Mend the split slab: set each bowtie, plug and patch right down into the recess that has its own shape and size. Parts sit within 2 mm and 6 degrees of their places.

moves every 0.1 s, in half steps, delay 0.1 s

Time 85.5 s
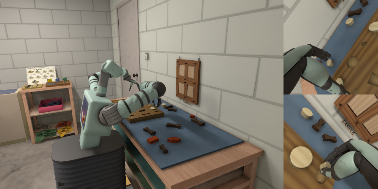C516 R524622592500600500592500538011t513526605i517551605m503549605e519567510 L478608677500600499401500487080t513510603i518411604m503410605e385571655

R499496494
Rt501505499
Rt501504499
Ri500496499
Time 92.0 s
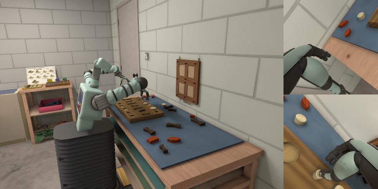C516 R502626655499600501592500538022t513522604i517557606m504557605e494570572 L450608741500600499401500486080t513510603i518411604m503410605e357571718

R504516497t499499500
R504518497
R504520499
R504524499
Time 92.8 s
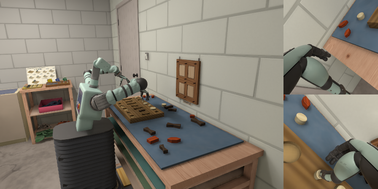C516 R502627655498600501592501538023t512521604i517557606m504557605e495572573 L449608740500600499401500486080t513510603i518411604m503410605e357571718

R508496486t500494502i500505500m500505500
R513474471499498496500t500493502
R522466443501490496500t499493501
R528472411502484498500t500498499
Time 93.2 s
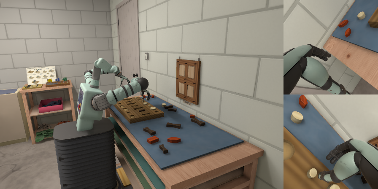C516 R505625651499600500592501540033t512516606i518561606m504562605e496571569 L450609741500600499401499486080t513510603i518411604m503410605e357572718

R531484398500482498500t500501499
R533492398500482500500
R536498399500482500500
R538500401498480500500
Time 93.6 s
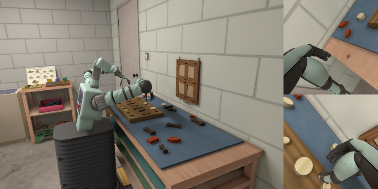C516 R512622630500600501585499552034t513516605i518562606m504562605e501571546 L450608740500600499401500486080t513510603i518411604m503410605e356571718

R538500401498480500500
R536498399500482500500
R536498399500482500500
R536498399498482500500
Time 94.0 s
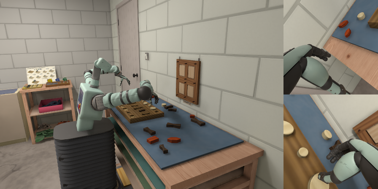C516 R520622608500600501577499564034t513516605i518562606m504562605e498575520 L450608741500600499401500486080t513510603i518411604m503410605e357571718

R536498399498482500500
R536500401500482500500
R536500401500482500500
R536498401498482500500
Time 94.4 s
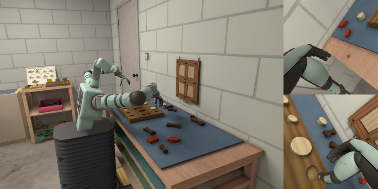C516 R528623586500600501567499574034t513516605i518562606m504562605e488577500 L450608741500600499401500486080t513510603i518411604m503410605e357571718

R536498401498482500500
R536498401500480500500
R536500401500480500500
R534500402498482498500
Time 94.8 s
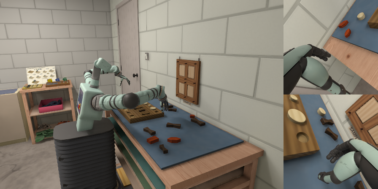C516 R537623564499600501556499583034t513516605i517562606m504562605e478577489 L450608740500600499401500486080t513510603i518411604m503410605e357571718

R534502402498482498500
R534506404498480500500
R532516412500482500500
R526524426500484498500
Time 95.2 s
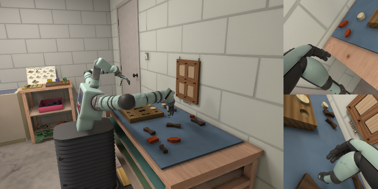C516 R544624543499600501543499590034t513516605i517562606m504562605e473577485 L450608740500600499401500486080t513510603i518411604m503410605e357571718

R515528452498490498500
R506526478498496500500
R500514492
hold
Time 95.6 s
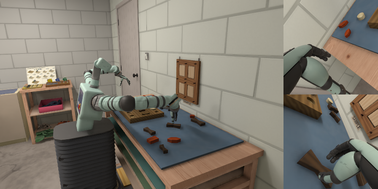C516 R548630534499600501537499593034t513516605i517562606m504562605e474580485 L450608740500600499401500486080t513510603i518411604m503410605e357571718

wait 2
R498498500
R498498502
R498498502
hold
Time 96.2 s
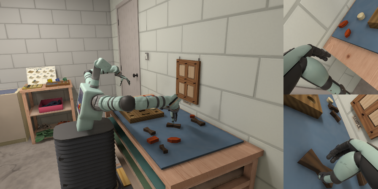C516 R548631534499600501538500593034t513516605i517562606m504562605e474580485 L450608740500600499401500486080t513510603i518411604m503410605e357571718

R496498501
hold
hold
R498506500500498498500
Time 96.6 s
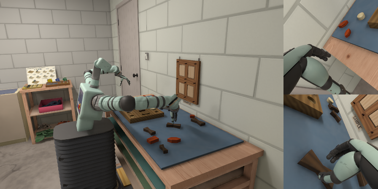C516 R548631534499600501538500593034t513516605i517562606m504562605e474580485 L450608740500600499401500486080t513510603i518411604m503410605e357571718

R498514500t500501500i500498500e505498505
R498520500t500506499i500496499m500498499
R498520500t500503500i500497500m500498500
R498514498t500507500i500494500m500492500
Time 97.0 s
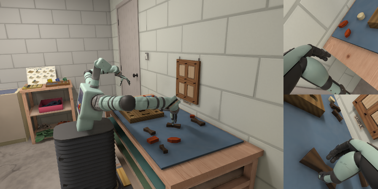C516 R548634534500600500537500593031t513517605i517560605m504562605e474579485 L450608740500600499401500486080t513510603i518411604m503410605e357571718

R498506498t500509500m500489500
Rt500504500i500494500m500495500
Rt500504500i500495500m500495500
R498498500t500504499i500497499m500498499
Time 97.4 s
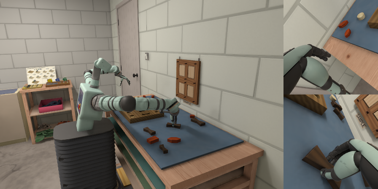C516 R548637534500600500537500593017t513525605i517554606m504554605e475580485 L450608740500600499401500486080t513510603i518411604m503410605e357571718

Rt501512496i500493497m500496498
Rt502519493i500489496m500494497
Rt502516494i500491497m500495498
Rt501512496i500493497m500496498
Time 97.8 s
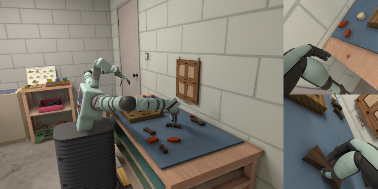C516 R548637534500600500537500593014t513526604i518552605m504553605e475580485 L450608740500600499401500486080t513510603i518411604m503410605e357571718

hold
R498496498
Ri499493498
hold
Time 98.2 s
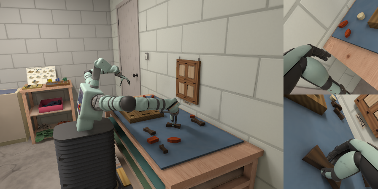C516 R548637534500600500537500593014t513526604i518552604m504553605e475580485 L450608740500600499401500486080t513510603i518411604m503410605e357571718

hold
R498476498
R494452503500498500500
R481438526500492498500
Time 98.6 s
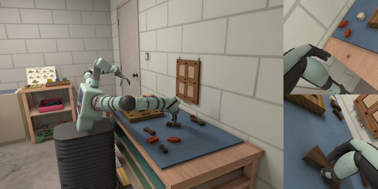C516 R548633534500600500537500593014t513526604i517553605m504553605e474580485 L450608740500600499401500486080t513510603i518411604m503410605e357571718

R465436550500486498500
R452454566500484500500t501513496i500492498
R444476578500484502500t501515495i500490497m500494498
R441488583500482502500t501517494i500489496
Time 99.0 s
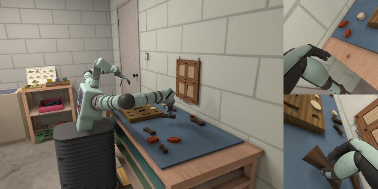C516 R539623546501600500527500596014t513526604i518552605m504553605e473577485 L450608740500600499401500486080t513510603i518411604m503410605e357571718

R441496585500482500500m500493498
R441498585502484500500
R439498583502484502500
R439498583500482502500
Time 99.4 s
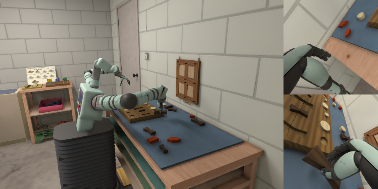C516 R527622565501600500514500599014t513526604i518552605m504553605e476577487 L450608740500600499401500486080t513510603i518411604m503410605e357571718

R441498583500482500500e535502532
R441498583502484500500e538502539
R441496583502484502500e541506545
R441498583502482502500e545508552
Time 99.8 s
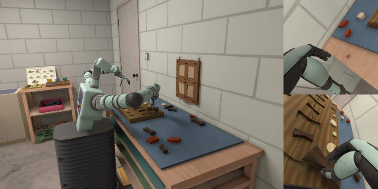C516 R513622584501600500501500600014t513526604i518552605m504553605e483578494 L450608741500600499401500486080t513510603i518411604m503410605e357571718

R441498583502482500500e544506559
R441496583500484500500
R440498581500484500500
R440498581502482500500
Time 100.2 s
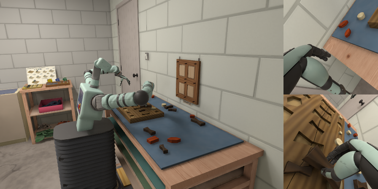C516 R501622603500600499488501599014t513526604i518552605m504553605e493579507 L450608741500600499401500486080t513510603i518411604m503410605e357571718

R441496583502482502500
R440496581502484502500
R440498581502484500500e522498593
R443498582502484500500e516496595
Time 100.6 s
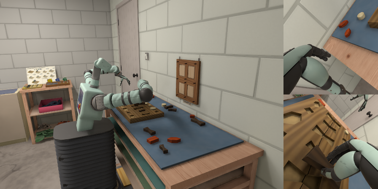C516 R488623622500600500475500597014t513526604i518552605m504553605e500579525 L450608741500600499401500486080t513510603i518411604m503410605e357571718

R442500580502484500500
R445504574502484500500
R453508564500486500500
R468510543502492500500
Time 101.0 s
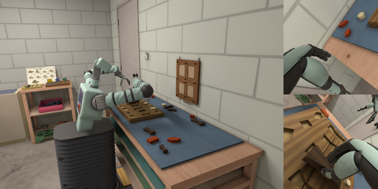C516 R475624640500600499463501593014t513526604i518552605m504553605e503579546 L450608741500600499401500486080t513510603i518411604m503410605e357571718

R482512522
R493508507502500502500t502515495i499492497m500494497
Rt501512496i499494498m500495497
Rm500495498
